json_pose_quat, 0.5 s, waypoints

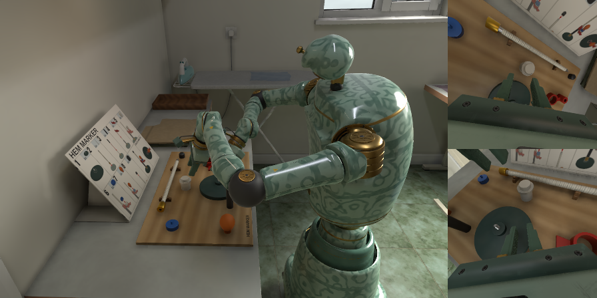R 511 -55 56, 60 49 -64, 64 -77 1, 20. L 587 40 129, 37 -20 -91, 20 -94 29, 36. Base. Camera 411 940 713, 6 -87 -49, -100 -5 -3
{"right": {"position": [0.511, -0.055, 0.056], "rotation": [0.140, -0.850, -0.308, -0.403], "gripper": 0.020}, "left": {"position": [0.587, 0.040, 0.129], "rotation": [0.125, 0.969, 0.126, 0.172], "gripper": 0.036}, "base": [0.000, 0.000, 0.000]}

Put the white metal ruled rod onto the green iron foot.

{"right": {"position": [0.511, -0.056, 0.056]}, "left": {"position": [0.598, 0.042, 0.125], "rotation": [0.231, 0.823, 0.514, 0.070]}}
